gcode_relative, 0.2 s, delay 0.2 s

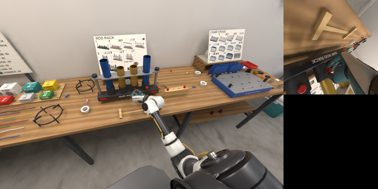R 613 -289 114, 97 -23 1, 20 80 -57, 9, tips 14 35 124, 24 57 125, 6 60 125, -10 40 57, -22 42 50. Base. Head -28 42. Camera 83 -43 649, 63 -35 -70, -47 -88 2

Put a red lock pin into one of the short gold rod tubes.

G91 G1 X5.0 Y-1.5 Z0.1 A0.0 B0.0 C0.0 S0.0
